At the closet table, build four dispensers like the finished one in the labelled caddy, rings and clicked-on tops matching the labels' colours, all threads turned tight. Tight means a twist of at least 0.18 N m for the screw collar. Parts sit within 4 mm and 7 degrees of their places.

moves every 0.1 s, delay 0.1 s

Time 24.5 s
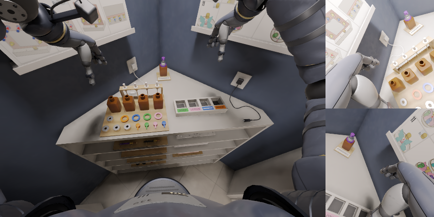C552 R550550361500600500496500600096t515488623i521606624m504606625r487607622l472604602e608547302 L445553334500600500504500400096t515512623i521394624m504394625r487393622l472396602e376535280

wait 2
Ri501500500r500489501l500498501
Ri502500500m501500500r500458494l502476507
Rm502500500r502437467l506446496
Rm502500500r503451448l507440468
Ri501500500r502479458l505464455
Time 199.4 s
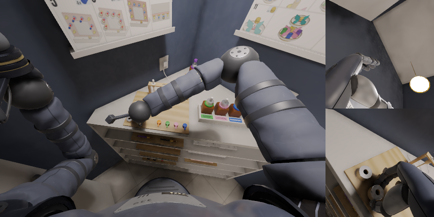C552 R470621328500600499470500595028t515522625i524567626m506565625r490540566l479539559e550541321 L442489302562430535567571523096t515512623i521394624m504394625r487393622l472396602e422617278

Rm500496499r500500497l501500497
R500498500t500510498i499494498m500495498r500500497
R500491500i499493498m500494498r500500497l501501498
R502482501t500511498r500500497l500500498
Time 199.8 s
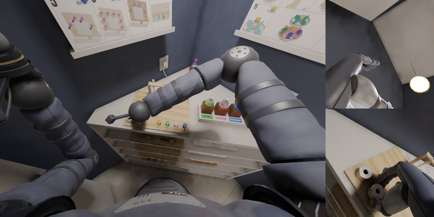C552 R469621328500600499470500595026t515524624i524567625m507565625r490540562l479540556e550540320 L442489302562430535567571523096t515512623i521394624m504394625r487393622l472396602e422617278

R510469501t501512498r500500497l500500498
R521460501501500499500l500500498
R533460502r500501497l500501498e535468492
R542466503501501500500l500501498
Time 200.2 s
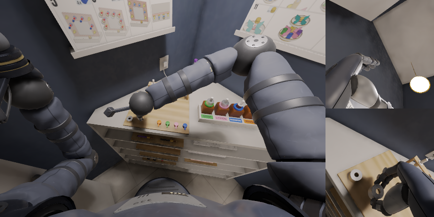C552 R476607329501600501470500595026t515524624i524566625m507565625r491540559l479540553e561529318 L442489302562430535567571523096t515512623i521394624m504394625r487393622l472396602e423617278

R548473503501501500500
R551479503501500499500t502513497i499493498m499494498r499501499l500501499
R552483504501500498500t502515496i499492498m499493497l500501499
R553486503t502513497i499493498m500494498r499501499
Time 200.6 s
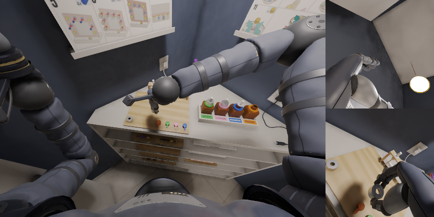C552 R496596330501600502471498596026t515524624i524566625m506565625r490541557l478541552e583523311 L442489302562430535567571523096t515512623i521394624m504394625r487393622l472396602e422618278

R554489503501501499500r500502499
R555491503t501511498i499494499m500495499
R555494503501500499500e553505462
R555495503501500499500e551508457
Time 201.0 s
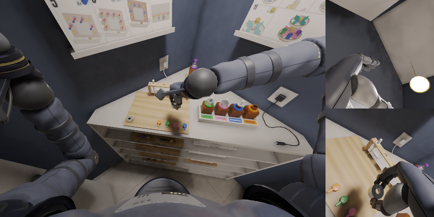C552 R520592332502600504472497596026t515524624i524567625m506565625r490543556l478542551e607525297 L442489302562430535567571523096t515512623i521394624m504394625r487393622l472396602e422618278

R555495504502501498500e547513455
R555495504e544518452
R555496504501500499500e539522449
R555496503501500499500
